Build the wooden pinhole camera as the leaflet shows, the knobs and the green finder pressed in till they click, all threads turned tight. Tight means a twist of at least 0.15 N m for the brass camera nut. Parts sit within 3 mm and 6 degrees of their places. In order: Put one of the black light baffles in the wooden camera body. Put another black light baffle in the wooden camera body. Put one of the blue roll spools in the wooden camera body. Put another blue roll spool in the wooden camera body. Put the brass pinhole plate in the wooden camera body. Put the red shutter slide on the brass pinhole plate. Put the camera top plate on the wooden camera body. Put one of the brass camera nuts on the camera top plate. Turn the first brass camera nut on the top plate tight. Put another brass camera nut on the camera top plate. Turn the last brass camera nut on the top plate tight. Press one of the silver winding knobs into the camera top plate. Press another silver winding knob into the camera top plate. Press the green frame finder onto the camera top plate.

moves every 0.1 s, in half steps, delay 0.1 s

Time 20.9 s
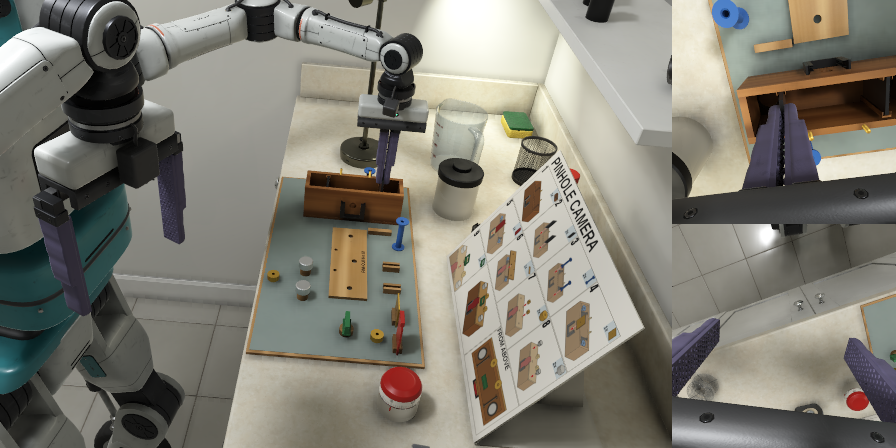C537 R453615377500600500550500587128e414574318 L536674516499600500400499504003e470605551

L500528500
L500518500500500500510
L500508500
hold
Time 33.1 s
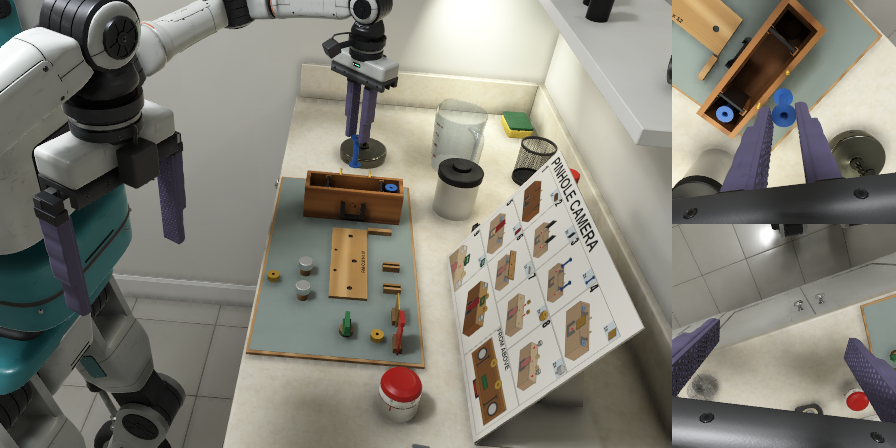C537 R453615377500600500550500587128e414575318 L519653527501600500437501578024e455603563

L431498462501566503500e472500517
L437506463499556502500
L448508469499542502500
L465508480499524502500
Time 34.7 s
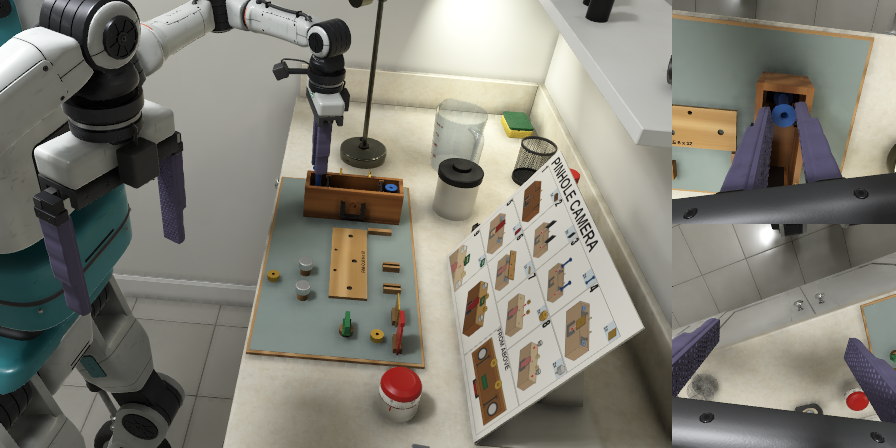C537 R453615377500600500550500587128e414575318 L504671519500600500479500598024e447608568

L500524500
L500510500500500500511
hold
hold
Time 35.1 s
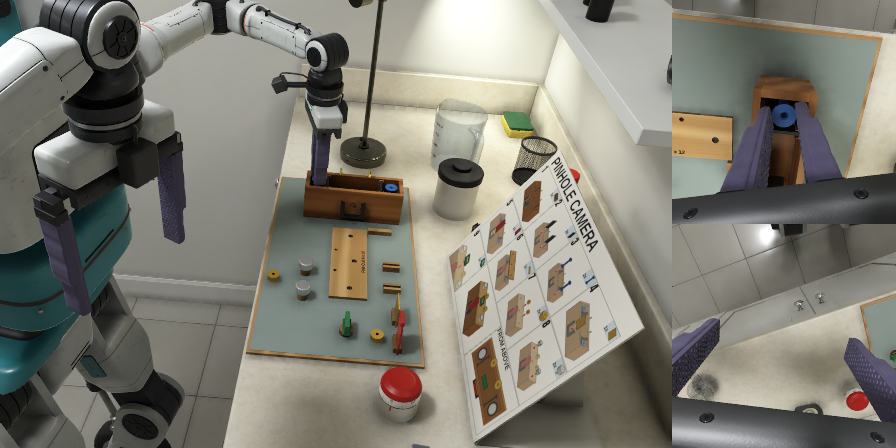C537 R453615377500600500550500587128e414575318 L503674519500600500479500598024e447608568

hold
hold
hold
hold
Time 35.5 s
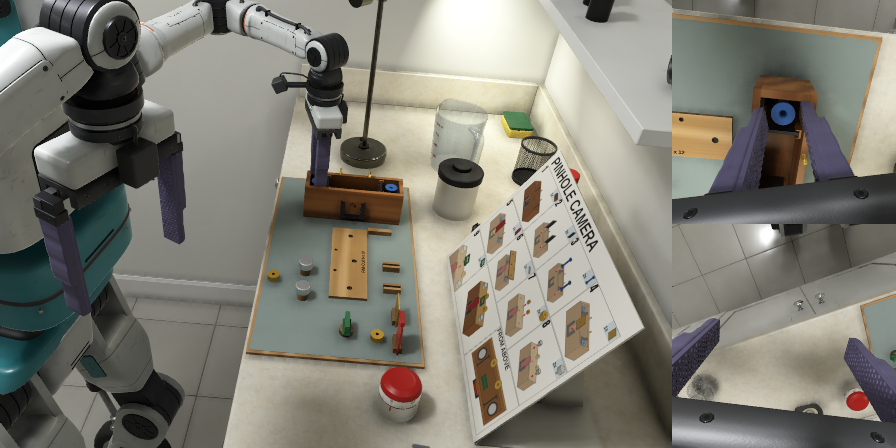C537 R453615377500600500550500587128e414575318 L504674519500600500479500598035e447608568

hold
L500474500
L503452493
L517456462500502500500
L532474429500504500515e565472461
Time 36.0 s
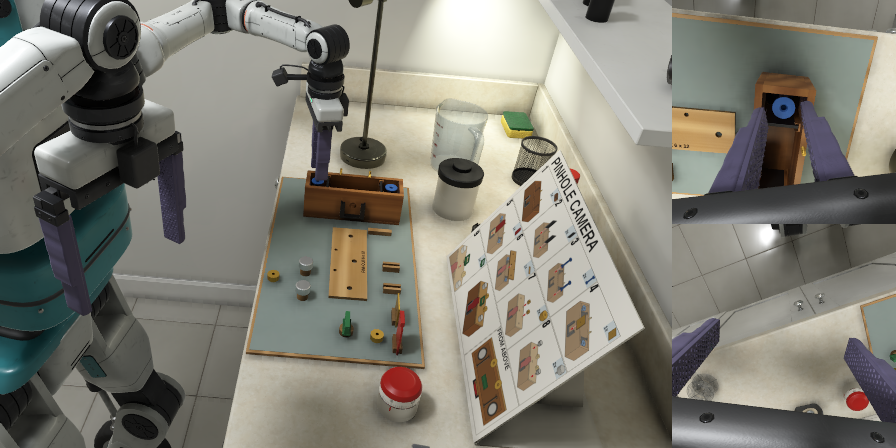C537 R453615377500600500550500587128e414575318 L504669518500600500479500598035e447607568

L539492410500508500500e576470448
L542504405500510500500
L542510403500510500500
L543510401498510499500
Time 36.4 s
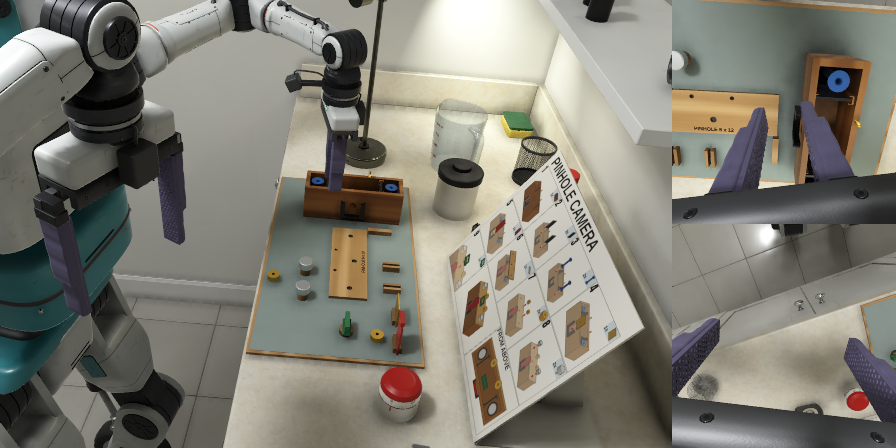C537 R453615377500600500550500587128e414575318 L513667498500600501485499599045e467601553

L542512403498510499500
L542510405498510499500
L544510403499510497500e556492412
L544510403501510498500e548492409
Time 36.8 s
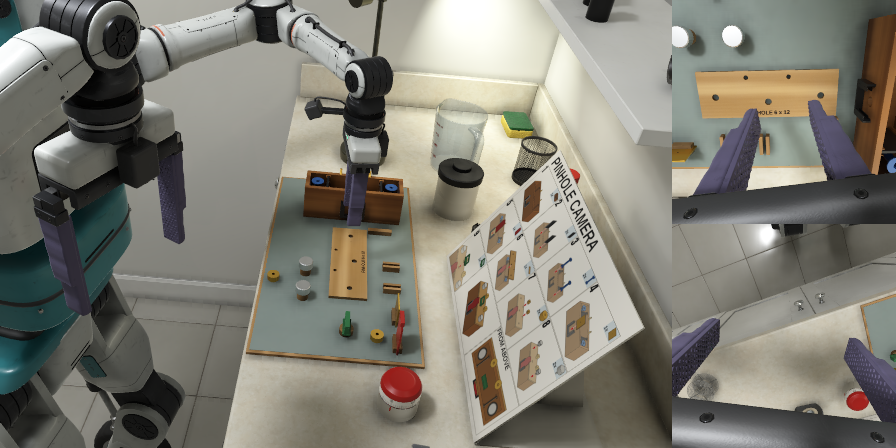C537 R453615377500600500550500587128e414574318 L522669477499600500492500600050e481600535

L542508403501510498500e543502405
L542510403498510499500e535506404
L542510405498510499500
L541508411499508497500
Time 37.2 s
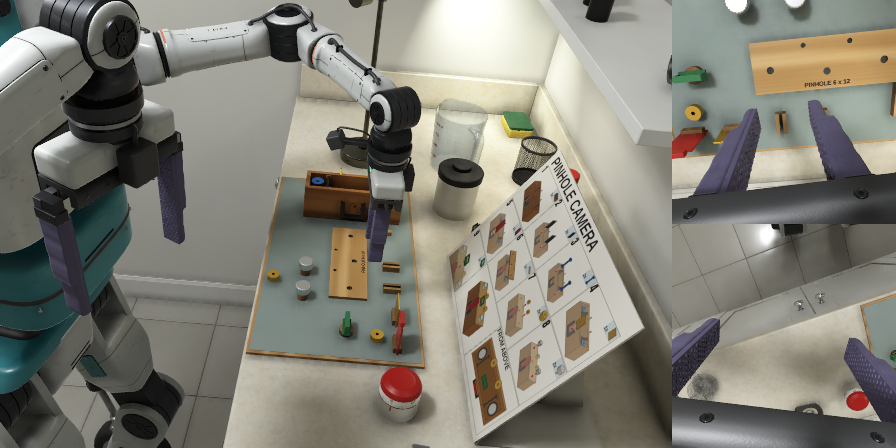C537 R453615377500600500550500587128e414575318 L531671455499600500500500600050e489601513

L533508427499506497500
L524506449
L514502475
L505500493
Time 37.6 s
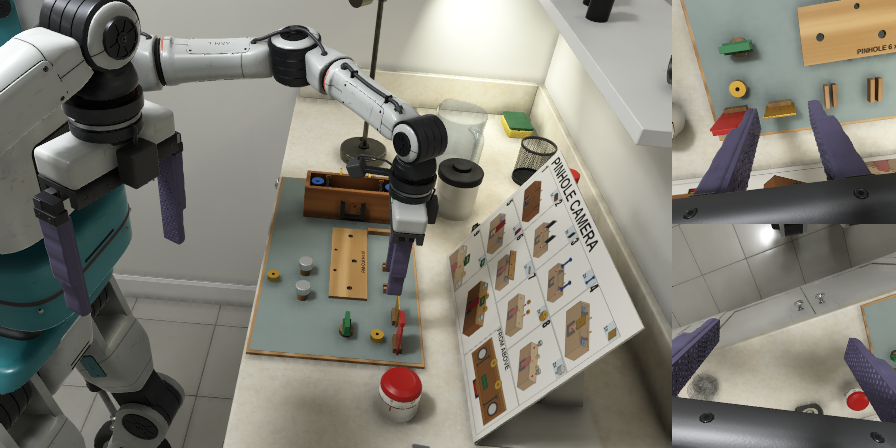C537 R453615377500600500550500587128e414575318 L537673442499600500503500600050e491603500

hold
hold
L501516503
L499532502
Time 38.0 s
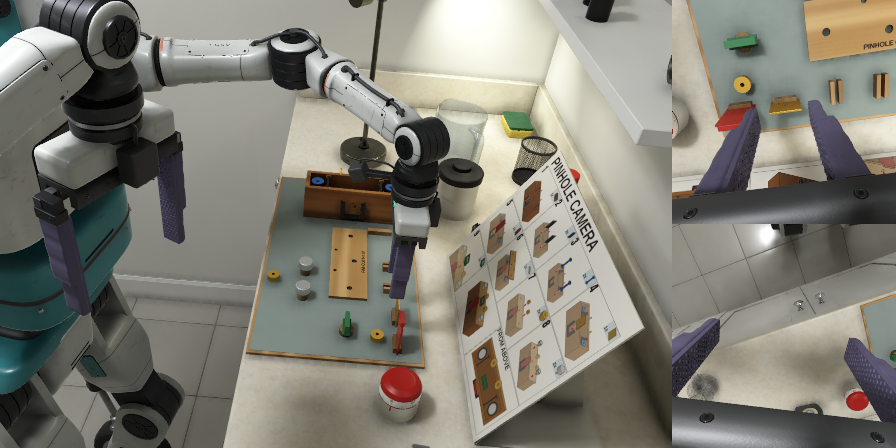C537 R453615377500600500550500587128e414575318 L538673441500600500503500600050e491603499

L499542502500502500500
L500540500
L500536500e501510496
L500528500
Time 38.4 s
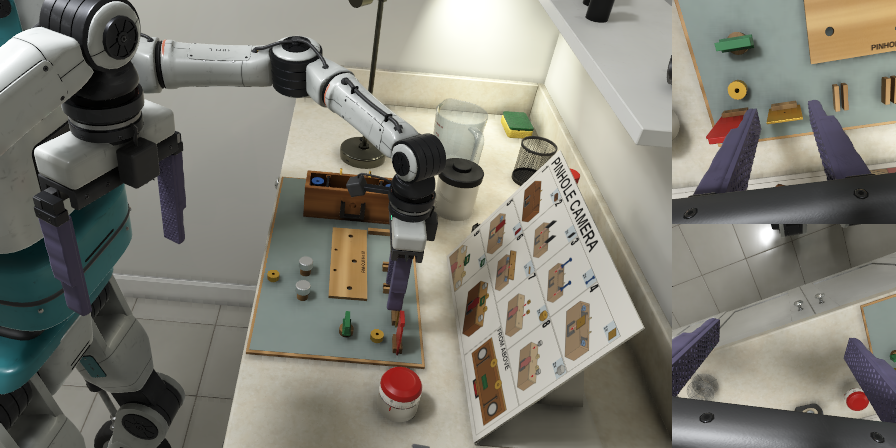C537 R453615377500600500550500587128e414575318 L538680441500600500504500600050e491607500

L500514500
L500506500
hold
hold
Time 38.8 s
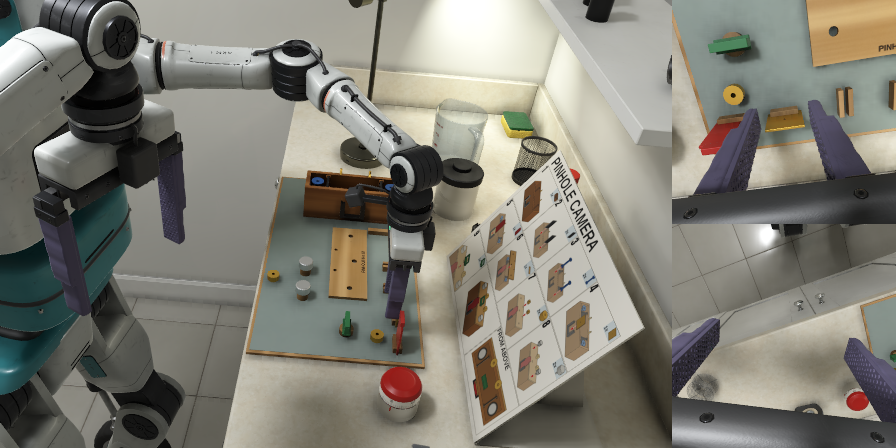C537 R453615377500600500550500587128e414575318 L538684441500600500504500600050e491608500

L500498500500500500487
hold
hold
hold
L500496500
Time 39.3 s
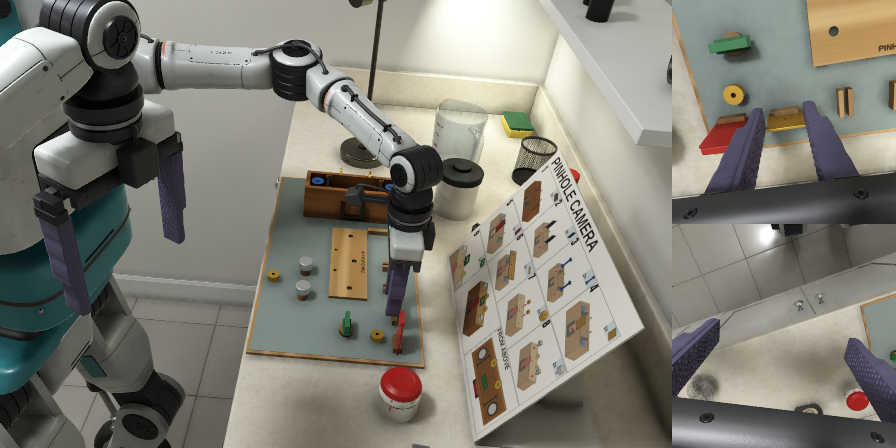C537 R453615377500600500550500587128e414575318 L538684441500600500504500600039e491608500

L500474500
L500450504500496500496
L493442534501480498500
L483444564501462498500
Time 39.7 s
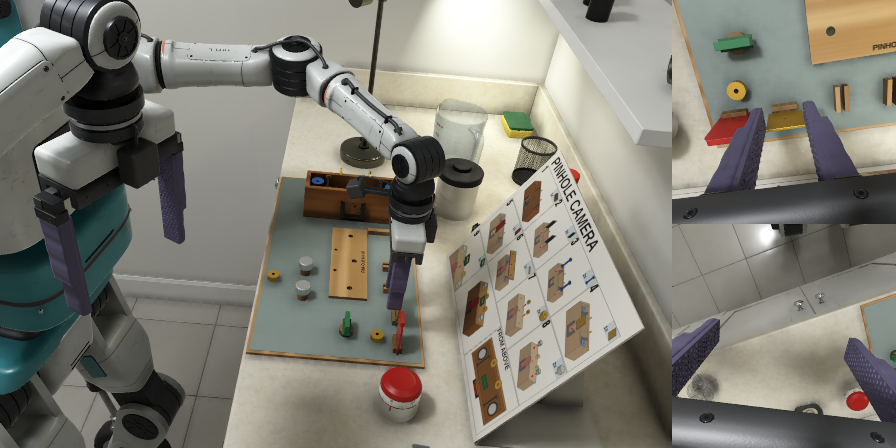C537 R453615377500600500550500587128e414575318 L538679441500600500503500600039e491605500

L478458588501444498500
L477474596501434498500e476476594
L477484596501430498500e472480588
L477486592500428500500e469484580
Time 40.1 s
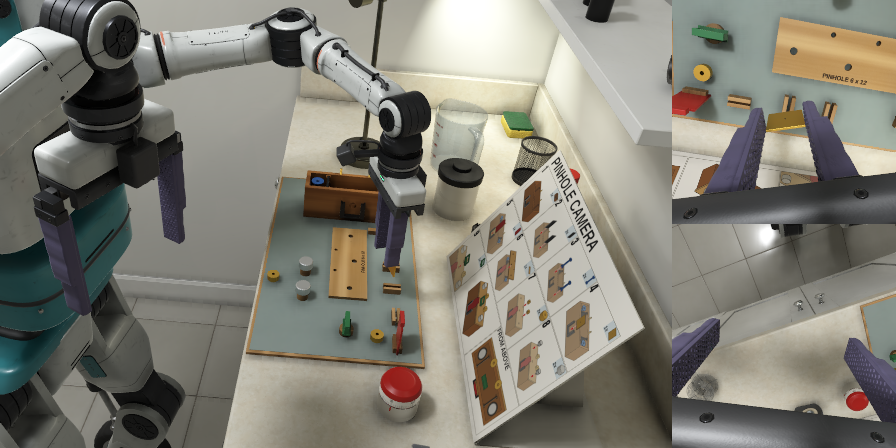C537 R453615377500600500550500587128e414575318 L534670459503600501465500594039e487599519

L478488588502428501500e469492569
L478488588503428499500e466492566
L478486590504428500500e462496565
L476484594504430500500e461500560
